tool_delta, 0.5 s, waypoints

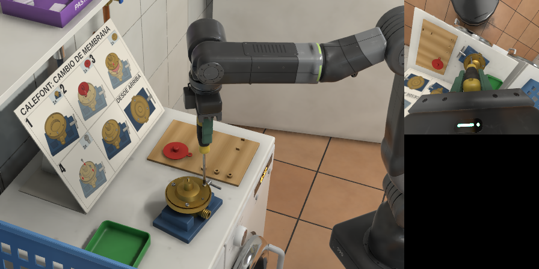R 20 906 1043, 1 100 0, 15 0 -99, 32. Camera 1152, 1 66 75, 100 -1 0

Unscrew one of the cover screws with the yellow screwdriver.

R500500507500499534491
